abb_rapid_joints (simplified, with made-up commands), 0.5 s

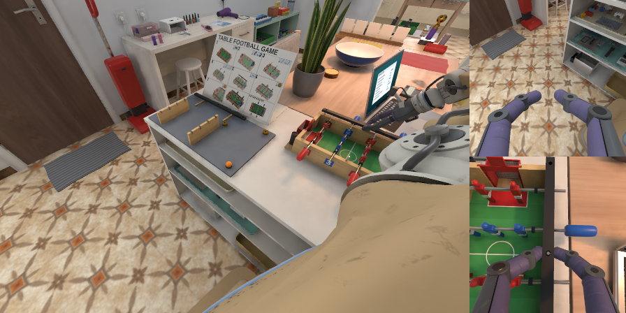R joints 52 103 -97 47 -19 60 155, 189 -785 92, 54 9 -84, 16 -99 0, 9, tips 0 -13 145, 0 13 146. L joints -13 61 23 117 -60 -4 154, 406 380 95, 63 -44 -64, -57 -82 0, 17, tips 0 17 146, 0 -17 146. Torso joints 416. Base. Head -40 48. Camera 87 -52 533, 51 -43 -74, -64 -77 0
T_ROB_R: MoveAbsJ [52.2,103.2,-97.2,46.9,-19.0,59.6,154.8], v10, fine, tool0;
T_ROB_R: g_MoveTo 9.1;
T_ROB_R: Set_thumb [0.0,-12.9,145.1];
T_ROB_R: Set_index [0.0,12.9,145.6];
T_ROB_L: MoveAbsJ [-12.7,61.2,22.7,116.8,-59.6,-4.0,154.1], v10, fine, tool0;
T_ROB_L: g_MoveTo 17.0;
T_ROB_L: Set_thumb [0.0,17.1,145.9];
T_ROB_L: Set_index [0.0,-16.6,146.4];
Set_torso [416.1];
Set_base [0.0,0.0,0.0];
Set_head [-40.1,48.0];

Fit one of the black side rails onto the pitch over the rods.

T_ROB_R: MoveAbsJ [57.3,101.6,-103.0,45.4,-17.9,59.5,154.8], v50, fine, tool0;
T_ROB_R: g_MoveTo 0.0;
T_ROB_R: Set_thumb [0.0,10.3,133.0];
T_ROB_R: Set_index [0.0,-25.0,120.7];
T_ROB_L: g_MoveTo 17.4;
T_ROB_L: Set_thumb [0.0,17.3,145.9];
T_ROB_L: Set_index [0.0,-16.8,146.5];
Set_base [-0.2,-0.1,0.0];
